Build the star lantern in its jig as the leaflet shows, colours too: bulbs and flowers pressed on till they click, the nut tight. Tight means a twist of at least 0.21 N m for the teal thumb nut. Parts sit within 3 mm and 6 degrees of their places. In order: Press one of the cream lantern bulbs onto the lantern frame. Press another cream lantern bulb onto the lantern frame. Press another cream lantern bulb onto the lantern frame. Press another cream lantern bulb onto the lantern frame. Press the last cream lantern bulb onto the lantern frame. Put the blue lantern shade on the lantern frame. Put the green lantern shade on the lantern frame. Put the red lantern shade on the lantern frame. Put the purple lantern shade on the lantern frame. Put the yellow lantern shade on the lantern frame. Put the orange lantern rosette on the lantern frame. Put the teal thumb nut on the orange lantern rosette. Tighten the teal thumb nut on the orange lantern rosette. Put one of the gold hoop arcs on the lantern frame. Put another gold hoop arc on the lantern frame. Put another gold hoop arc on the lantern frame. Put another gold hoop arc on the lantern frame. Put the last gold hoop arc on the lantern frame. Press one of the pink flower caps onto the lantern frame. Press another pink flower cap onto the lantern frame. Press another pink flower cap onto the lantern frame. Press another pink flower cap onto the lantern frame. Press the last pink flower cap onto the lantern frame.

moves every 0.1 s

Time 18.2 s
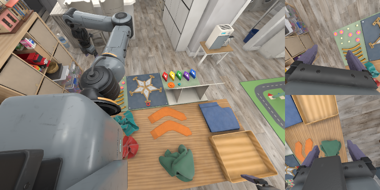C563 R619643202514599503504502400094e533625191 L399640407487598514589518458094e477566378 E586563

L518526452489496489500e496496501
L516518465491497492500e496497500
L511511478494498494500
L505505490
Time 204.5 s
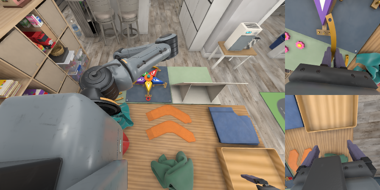C564 R620648201514599503506502400094e533631189 L466682361500600500521500402014e527579348 E586563

L553500492500492500500
L552500492500492500500
L553500491500492500500
L553500492500492500500
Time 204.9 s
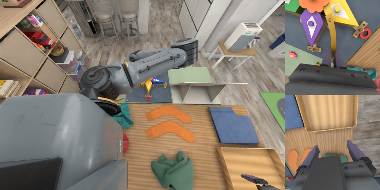C564 R620648201514599503506502400094e533631189 L487682358500600500531500405014e541572328 E586563

L553501492500491500500
L552501492500491499500
L552502492500492499500
L552505492500492500500
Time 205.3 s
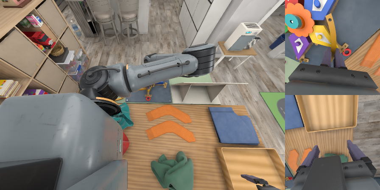C564 R620648201514599503506502400094e533631189 L510683355500600500543500410014e547566312 E586563

L552507492500492500500
L552507492500492500500e504501475
L546508493500492500500e504508476
L535508494500494500500e503512481
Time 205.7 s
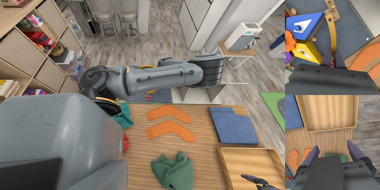C564 R620648201514599503506502400094e533631189 L534686351500600500554500416014e549566300 E586563

L522508496500496499500e502511488
L509507499e501513493
L502506500
L500504500
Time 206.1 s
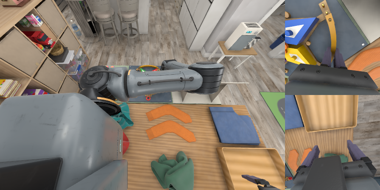C564 R620647201514599503506502400094e533631190 L538688350500600500556500417014e550570296 E586563

hold
L500501500
hold
hold
hold
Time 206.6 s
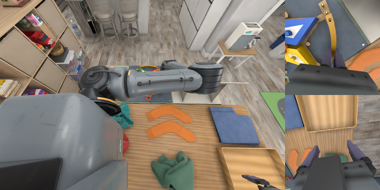C564 R620647201514599503506502400094e533631190 L538689350500600500556500417014e550570296 E586563

L500501500
L499503500
L499505499
L500505499
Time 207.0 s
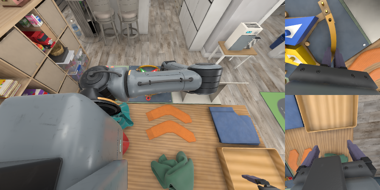C564 R620647201514599503506502400094e533631190 L537690350500600500556500417014e550571296 E586563

L501505500
L500506501e501507497
L499506501e500511497
L500506500500499500500e500510497
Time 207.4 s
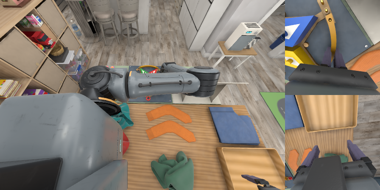C564 R620648201514599503506502400094e533631189 L537693350500600500557500418014e550575296 E586563

L501506499e500509496
L500505500e500509496
L500503500e500504499
Le500501500
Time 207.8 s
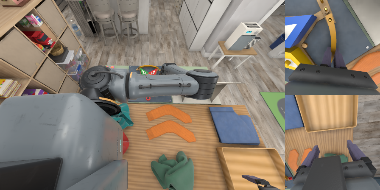C564 R620647201514599503506502400094e533631190 L538694350500600500557500418014e550577295 E586563

hold
hold
L500500500500500500500
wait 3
L500500500500500500516
hold
hold
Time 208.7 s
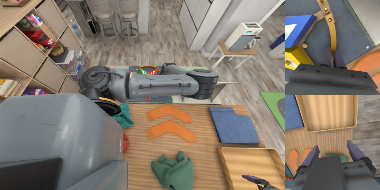C564 R620647201514599503506502400094e533631190 L538694350500600500557500418014e550577295 E586563

hold
hold
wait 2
L500498500
L500495500
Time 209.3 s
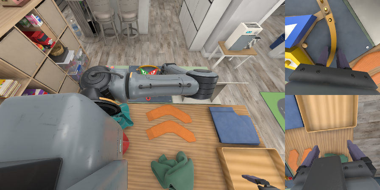C564 R620647201514599503506502400094e533631190 L538694350500600500557500418030e550577295 E586563

L497488500500501500500
L493481500500502500500
L480480501500503500500
L464484503500505500500
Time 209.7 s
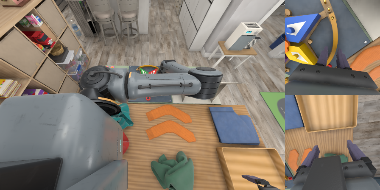C564 R620647201514599503506502400094e533631190 L533687350500600500555500416030e550573294 E586563

L453490503500507500500
L447496503500509500500
L445500503500509500500
L444500503500509500500e495513533
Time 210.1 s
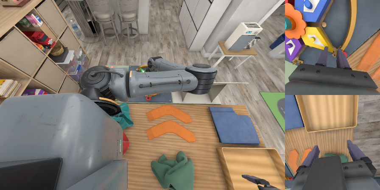C564 R620647201514599503506502400094e533631190 L511684352500600500544500410030e549577301 E586563

L444500503500509500500
L445500503500509500500
L445501504500509500500
L445501504499509500500
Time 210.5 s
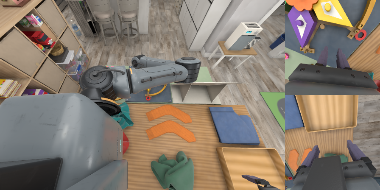C564 R620647201514599503506502400094e533631190 L490684353500600501533500406030e544584319 E586563

L444502504500509501500e471510556
L444504503500509501500e464505559
L445506503500509500500e457502560
L445507503500509500500e452504555
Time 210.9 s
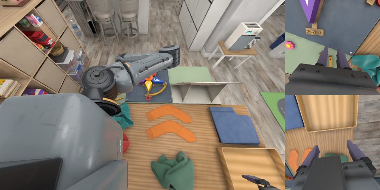C564 R620647201514599503506502400094e533630190 L465686354500600500520500402030e529588344 E586563

L445506503500509500500e447501551
L445506502499509500500e443501545
L447507503500509500500e445504536
L452506503500508500500e449504527
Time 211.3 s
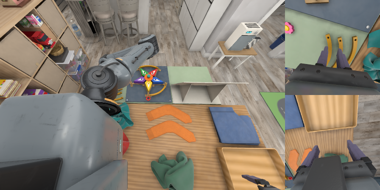C564 R620647201514599503506502400094e533631190 L441689355500600500507500400030e504589364 E586563

L466504502500506500500e461497519
L481503501e475492512
L492502500500501500500e489494506
Le498498502
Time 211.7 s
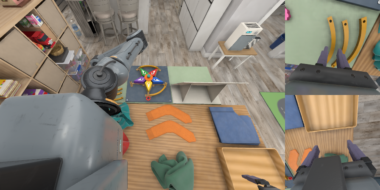C564 R620647201514599503506502400094e533631190 L428691356500600500499500400030e491588370 E586563

hold
hold
L500505500
L500511500
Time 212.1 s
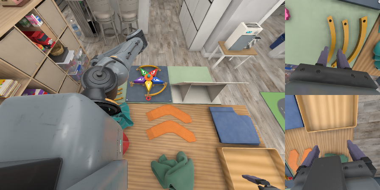C564 R620647201514599503506502400094e533630190 L428691356500600500499500400030e491587370 E586563

L500514500
L500514501500500501500
L500512500
L500509500
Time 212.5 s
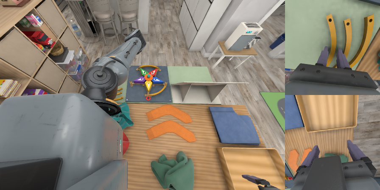C564 R620647201514599503506502400094e533630190 L428697356500600500499500400030e489588370 E586563

hold
L500501500
hold
hold
L500500500500500500470
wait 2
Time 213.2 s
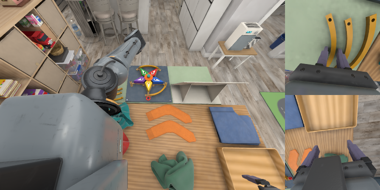C564 R620647201514599503506502400094e533630190 L428698356500600500499500400030e488588371 E586563

hold
hold
hold
L500499500
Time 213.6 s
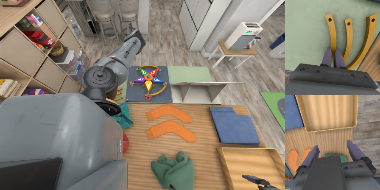C564 R620647201514599503506502400094e533630190 L428699356500600500499500400014e488588371 E586563

L501495500
L503490501500499500500
L510482503500496500500
L519473506500492500500
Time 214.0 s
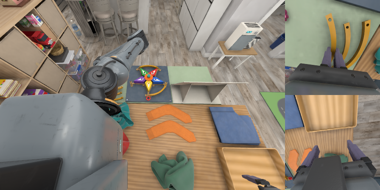C564 R620647201514599503506502400094e533630190 L430694357499600500502500400014e493587369 E586563

L532469510500487499500
L540468513500483499500
L544469514500482500500
L545472515500481500500e542472473
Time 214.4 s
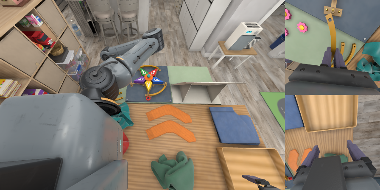C564 R620647201514599503506502400094e533630190 L448678362499600500528500404014e512580360 E586563

L545481515500481500500e537471473
L544490515500481500500e531480473
L544497514500481500500e527485473
L544499514500481500500
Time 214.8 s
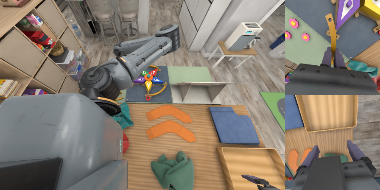C564 R620647201514599503506502400094e533631189 L467675369500600500555500416014e527571349 E586563

L545500515501482500500
L545500515501482500500
L544500514500481500500
L544500514500481499500
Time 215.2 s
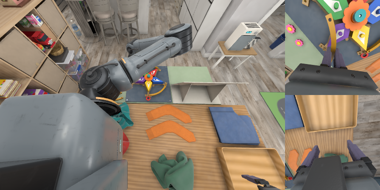C564 R620647201514599503506502400094e533631189 L487675376500600500576500435014e535565338 E586563

L544500515500481499500
L544500514500481500500
L544500514500481500500
L545500514501481500500
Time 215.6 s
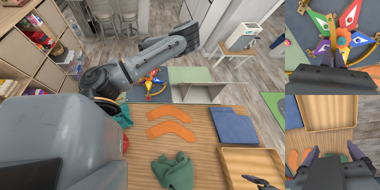C564 R620647201514599503506502400094e533631189 L507675382500600500591500459014e537560333 E586563

L545500515501481500500
L544501514500481500500
L544504514500481500500
L544507515500481500500
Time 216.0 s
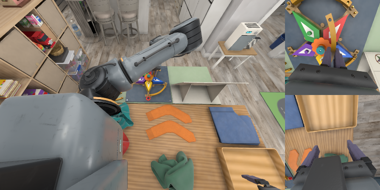C564 R620647201514599503506502400094e533631189 L526676388499600500599500487014e537558332 E586563

L544510514500481499500e493502512
L543512514500481499500
L543512515501482500500
L542512514501483500500e498520508
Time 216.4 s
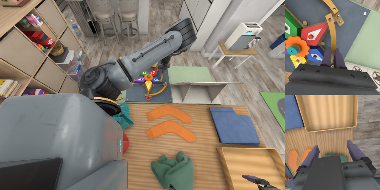C564 R620647201514599503506502400094e533630190 L545681395500600500599500515014e534561338 E586563

L535512510500485499500e500526505
L524513507500489499500e500525504
L512512505e499519503
L504511502500498500500e500515502
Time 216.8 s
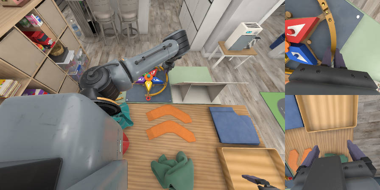C564 R620647201514599503506502400094e533631190 L554687398500600500596500528014e534571340 E586563

L500508500e500510500
L501504500e500506499
L500502500
hold
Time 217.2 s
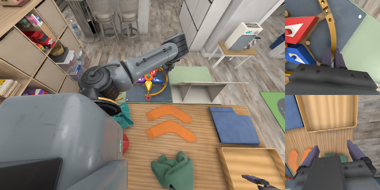C564 R620647201514599503506502400094e533631190 L554688398500600500596500529014e534575340 E586563

hold
hold
hold
L500502500
L500505501
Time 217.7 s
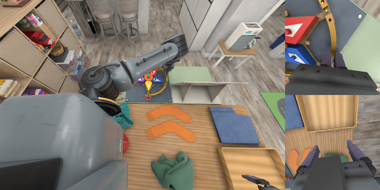C564 R620647201514599503506502400094e533631190 L554689398500600500596500529014e534575340 E586563

L500506501
L500505501e500509498
L500505500
L500506499
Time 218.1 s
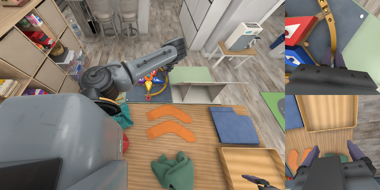C564 R620647201514599503506502400094e533631190 L554691398500600500596500529014e534578340 E586563

L500506500
L500506500e500508501
L500505500e500508498
L500504500e500507499
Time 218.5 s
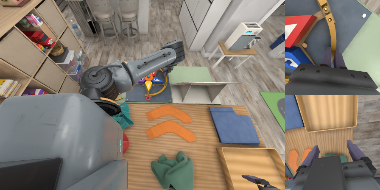C564 R620647201514599503506502400094e533631190 L554694398500600500596500529014e534581340 E586563

hold
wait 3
L500501500500500500516
hold
L500500500
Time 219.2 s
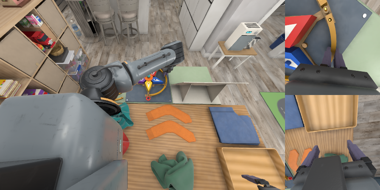C564 R620647201514599503506502400094e533631189 L554694398500600500596500529014e533582340 E586563

hold
hold
hold
hold
hold
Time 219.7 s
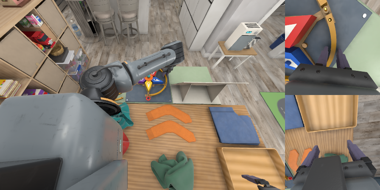C564 R620647201514599503506502400094e533631189 L554694398500600500596500529030e533582340 E586563

L500499500e501503496
L500495500e503503496
L499489499
L496480498500498500500
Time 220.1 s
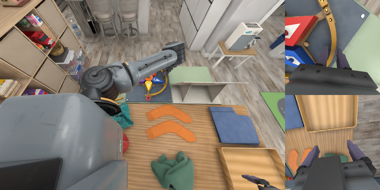C564 R620647201514599503506502400094e533631190 L554691398500600500596500529030e535582338 E586563

L487473495500496500500
L475470489500493500500
L463472485500489500500
L456478482500487500500
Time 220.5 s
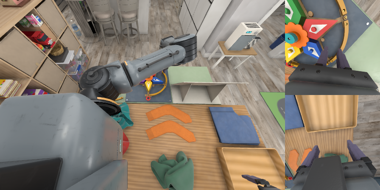C564 R620647201514599503506502400094e533631190 L544680394501600500592499539030e539570331 E586563

L452486481500487501500
L452494480499487501500
L452499480499486500500
L452500480500486500500
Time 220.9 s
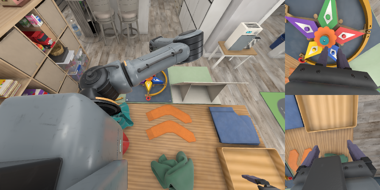C564 R620647201514599503506502400094e533631190 L520676384501600500581499559030e541564327 E586563

L451500480500486501500
L452500480499486501500
L452500480499486500500
L452500481500487500500
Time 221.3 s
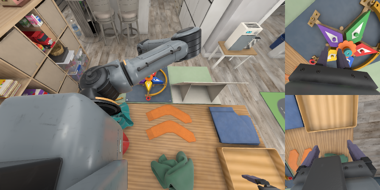C564 R620647201514599503506502400094e533631190 L502676376500600500568500573030e540563330 E586563

L452501480500487500500
L452502480500486501500
L451503481500486501500
L452506481500486500500e478505532
